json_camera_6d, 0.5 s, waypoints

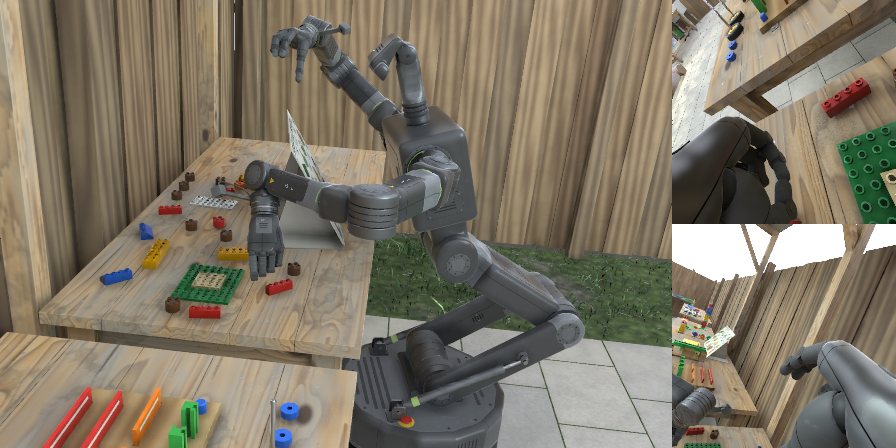R -118 -399 1683, -17 91 -39, -41 -42 -81, 88, tips 15 -6 124, 23 95 126, 6 99 125, -10 40 66, -21 39 60. L -172 119 1453, -7 92 38, -11 -39 91, 0, tips 17 -40 106, 20 -52 107, 7 -44 67, -10 -41 60, -21 -40 55. Base. Camera 724, 6 -92 -38
{"right": {"position": [-0.118, -0.399, 1.683], "rotation": [0.894, -0.023, -0.447, -0.414, -0.421, -0.807], "gripper": 0.088, "thumb": [0.015, -0.006, 0.124], "index": [0.023, 0.095, 0.126], "middle": [0.006, 0.099, 0.125], "ring": [-0.010, 0.040, 0.066], "little": [-0.021, 0.039, 0.060]}, "left": {"position": [-0.172, 0.119, 1.453], "rotation": [-0.991, -0.017, -0.131, -0.114, -0.387, 0.915], "gripper": 0.000, "thumb": [0.017, -0.040, 0.106], "index": [0.020, -0.052, 0.107], "middle": [0.007, -0.044, 0.067], "ring": [-0.010, -0.041, 0.060], "little": [-0.021, -0.040, 0.055]}, "base": [0.000, 0.000, 0.000]}

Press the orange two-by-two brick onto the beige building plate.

{"right": {"position": [-0.167, -0.420, 1.770], "rotation": [0.978, -0.060, -0.201, -0.207, -0.151, -0.967], "gripper": 0.058, "thumb": [0.015, 0.013, 0.124], "index": [0.024, 0.084, 0.126], "middle": [0.006, 0.083, 0.125], "ring": [-0.010, 0.040, 0.066], "little": [-0.021, 0.039, 0.060]}, "left": {"position": [-0.172, 0.119, 1.453], "rotation": [-0.991, -0.017, -0.131, -0.114, -0.387, 0.915], "gripper": 0.000, "thumb": [0.018, -0.041, 0.105], "index": [0.020, -0.050, 0.106], "middle": [0.007, -0.044, 0.067], "ring": [-0.010, -0.042, 0.060], "little": [-0.022, -0.040, 0.055]}, "base": [0.000, 0.000, 0.000]}
